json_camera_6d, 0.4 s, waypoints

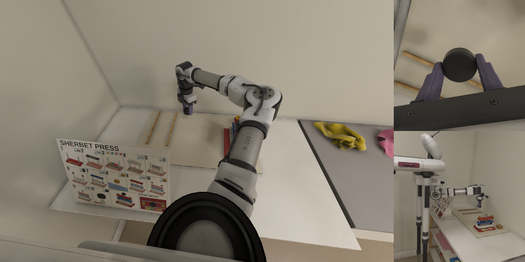R -51 -117 765, 0 64 77, 57 63 -52, 48. Base. Head 7 50. Camera 1460, 0 -64 -77
{"arm": {"position": [-0.051, -0.117, 0.765], "rotation": [0.819, -0.444, 0.362, 0.573, 0.630, -0.524], "gripper": 0.048}, "base": [0.000, 0.000, 0.000], "head": [0.122, 0.871]}

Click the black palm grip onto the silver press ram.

{"arm": {"position": [0.082, -0.097, 0.689], "rotation": [0.819, -0.441, 0.366, 0.573, 0.626, -0.528], "gripper": 0.038}, "base": [0.000, 0.000, 0.000], "head": [0.121, 0.871]}
